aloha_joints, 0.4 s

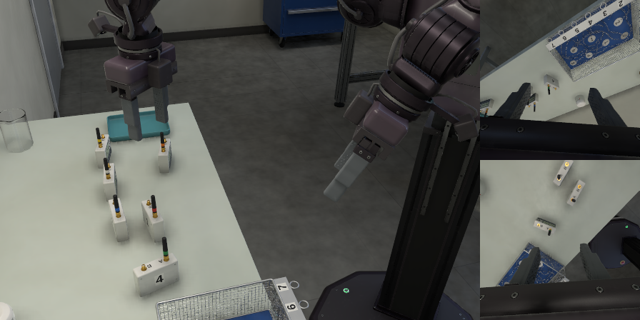R joints -27 138 13 88 -67 42 25, 492 -444 312, -1 0 -100, -100 2 1, 56. L joints 131 8 -115 100 -40 20 111, 477 -125 314, 23 -39 -89, 97 17 17, 82. Torso joints 735. Camera 1002 8 692, -73 -40 -56, -49 87 1
[2.283, 0.138, -2.007, 1.747, -0.706, 0.346, 1.936, 0.75, -0.476, 2.412, 0.226, 1.532, -1.174, 0.739, 0.444, 0.51, 0.735]

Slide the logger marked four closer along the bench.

[2.303, 0.070, -2.120, 1.883, -0.398, 0.012, 1.328, 0.66, -0.653, 2.499, 0.349, 1.361, -1.184, 0.780, -0.364, 0.38, 0.733]
